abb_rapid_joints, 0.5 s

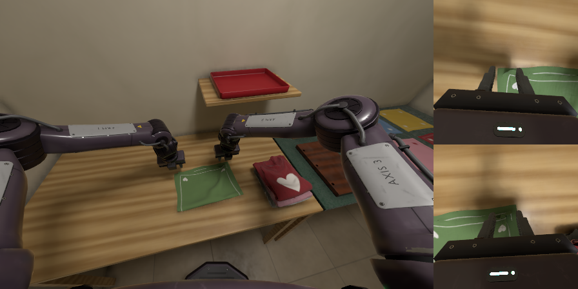R joints 99 9 -125 73 -50 3 -34, 614 -37 65, 29 7 -96, 21 -98 0, 40. L joints 98 37 -120 94 -59 -11 -22, 562 203 64, 29 6 -96, 21 -98 0, 40. Torso joints 733. Base. Head 0 45. Camera 138 1 646, 70 0 -71, 0 -100 0
T_ROB_R: MoveAbsJ [98.8,9.0,-124.8,73.2,-49.7,3.4,-34.2], vmax, fine, tool0;
T_ROB_R: g_MoveTo 39.8;
T_ROB_L: MoveAbsJ [98.3,36.7,-119.8,93.9,-58.7,-11.2,-21.6], vmax, fine, tool0;
T_ROB_L: g_MoveTo 40.3;
Set_torso [732.5];
Set_base [0.0,0.0,0.0];
Set_head [0.1,45.1];

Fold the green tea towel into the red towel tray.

T_ROB_R: MoveAbsJ [102.0,14.2,-123.6,87.2,-52.0,-0.5,-29.2], vmax, fine, tool0;
T_ROB_R: g_MoveTo 44.8;
T_ROB_L: MoveAbsJ [99.3,32.1,-119.4,90.4,-61.2,-4.8,-18.9], vmax, fine, tool0;
T_ROB_L: g_MoveTo 44.3;
Set_torso [728.8];
Set_base [0.0,-0.1,0.0];
